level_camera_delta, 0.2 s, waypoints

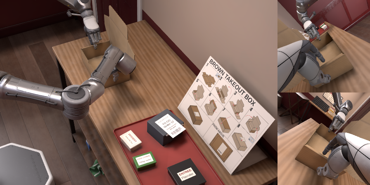R -139 1255 1399, -8 98 19, -40 -21 89, 26, tips 14 21 134, 16 81 135, 6 46 81, -11 43 71. L -252 1249 1637, 10 98 -19, -45 21 87, 26, tips 14 -21 134, 17 -81 136, 6 -47 83, -11 -44 71. Base. Camera 1333, -1 70 71, 100 1 0

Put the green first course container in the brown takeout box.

R501463487492501496504t500496500i500503500m500501500r500500500 L494463511502495501502t500503500i500498500m500500498r500500499 B500500500
